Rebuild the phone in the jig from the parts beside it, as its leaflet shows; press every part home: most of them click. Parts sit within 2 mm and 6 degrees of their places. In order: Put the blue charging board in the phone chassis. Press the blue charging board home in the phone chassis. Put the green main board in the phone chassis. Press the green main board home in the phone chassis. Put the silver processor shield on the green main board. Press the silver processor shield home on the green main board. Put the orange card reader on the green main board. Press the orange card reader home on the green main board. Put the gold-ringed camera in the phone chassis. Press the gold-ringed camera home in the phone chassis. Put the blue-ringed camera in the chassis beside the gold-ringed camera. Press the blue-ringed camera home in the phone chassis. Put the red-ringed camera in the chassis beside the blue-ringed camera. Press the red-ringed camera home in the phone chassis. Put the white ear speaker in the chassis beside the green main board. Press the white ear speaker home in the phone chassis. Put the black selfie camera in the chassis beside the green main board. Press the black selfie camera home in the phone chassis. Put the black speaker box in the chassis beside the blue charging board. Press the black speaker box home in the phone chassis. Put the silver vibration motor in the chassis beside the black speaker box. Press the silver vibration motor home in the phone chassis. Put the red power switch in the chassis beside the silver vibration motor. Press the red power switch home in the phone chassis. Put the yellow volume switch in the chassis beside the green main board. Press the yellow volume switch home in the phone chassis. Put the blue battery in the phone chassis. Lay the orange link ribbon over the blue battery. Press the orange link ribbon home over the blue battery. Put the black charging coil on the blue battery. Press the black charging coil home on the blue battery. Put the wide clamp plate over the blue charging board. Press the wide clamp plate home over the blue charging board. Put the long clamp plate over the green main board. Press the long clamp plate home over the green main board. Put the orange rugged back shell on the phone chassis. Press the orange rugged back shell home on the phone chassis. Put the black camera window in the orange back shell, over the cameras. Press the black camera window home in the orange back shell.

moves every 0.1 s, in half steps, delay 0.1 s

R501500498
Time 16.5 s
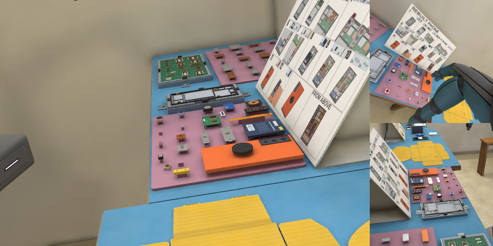C523 R457511450500600500596500471081t513490603i518589604m503590605e359475425

B503503500
B511511500
B521521500
B531530500
B538537500
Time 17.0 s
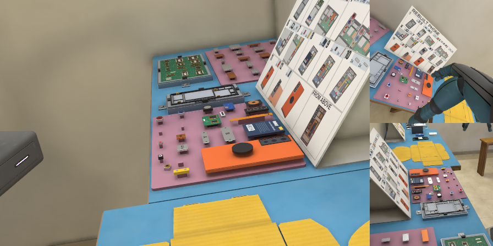C523 R464511454500600500596500471081t513490603i518589604m503590605e365475428

B542542500
B544544500
B542542500
B537537500
B530529500
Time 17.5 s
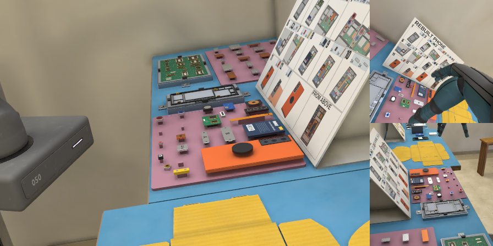C523 R491512468500600500596500471081t513490603i518589604m503590605e391475441

B520520500
B509509500
hold
hold
hold
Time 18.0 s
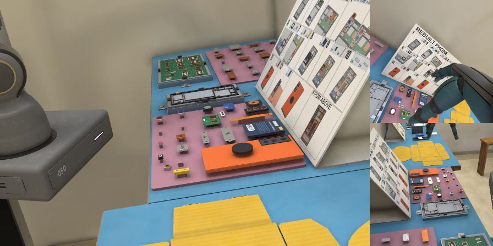C523 R499511472500600500596500471081t513490603i518589604m503590605e402475447

hold
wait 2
R501502498
R501512498e500512500
R501526498e500528500
R501542498e500544500
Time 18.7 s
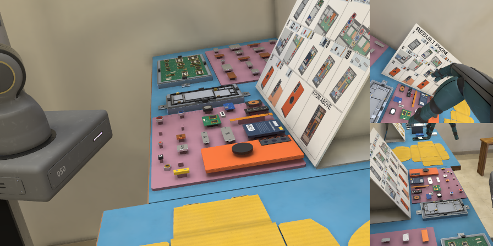C523 R500512473500600500596500471081t513490603i518589604m503590605e402475447

R501556498e498552499
R501564498e498554499
R499562497e498554499
R499556497e498554499
R499556497e500554500
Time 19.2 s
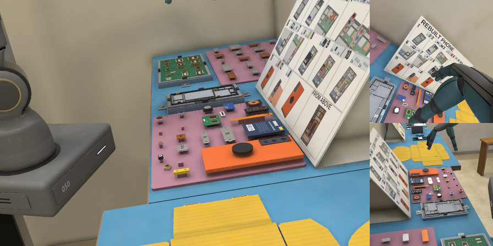C523 R500523473500600500596500471081t513490603i518589604m503590605e402485447

R501554498e500554500
R501554498e500554500
R501552498e500554500
R501552498e500554500
R501552498e500554500
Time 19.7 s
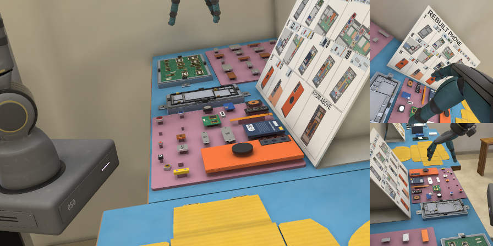C523 R500534473500600500596500471081t513490603i518589604m503590605e402496447

R501550498e500554500
R501542498e502554501
R501526498e502540501
hold
hold
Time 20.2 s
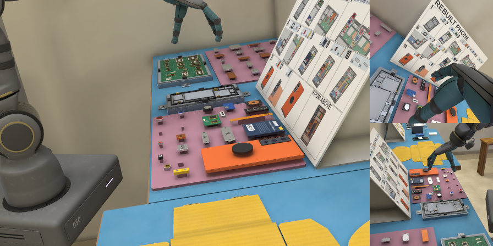C523 R500544473500600500596500471081t513490603i518589604m503590605e402507447

hold
hold
Rm500499500
Ri498500500m500484499
Ri496500500m500463488
Ri496500500m501452468
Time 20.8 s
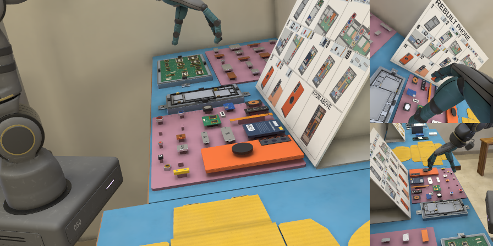C523 R500544473500600500596500471081t513490603i517589604m503581605e402508447

Ri497500500m502463463
Rm502483472
hold
Rm500498494
Rm500499495
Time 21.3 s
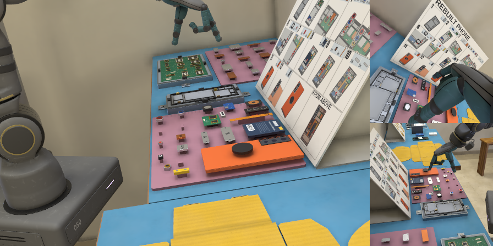C523 R500544473500600500596500471061t513490603i513589604m505537566e402508447

R503508495500498500500t500506501i500495501
R508520491500494500500t500509500i499490498
R514532485502490501500t500512495i500488494
R519540483501486503500t500513488i500487487
R520546482501486503500t500511487i500489488
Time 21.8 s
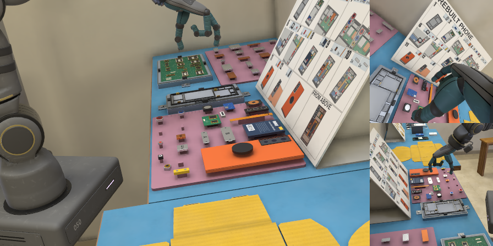C523 R501548472500600500597500475043t513501602i513576601m505536562e402508447

R522548483499486502500t500511491i500490493
R520550482500486500500t501511496i501490498
R520548482502486501500t501510498i501490500
R521550480502486501500t501505499i501495500
R522548483502486501500i501496500
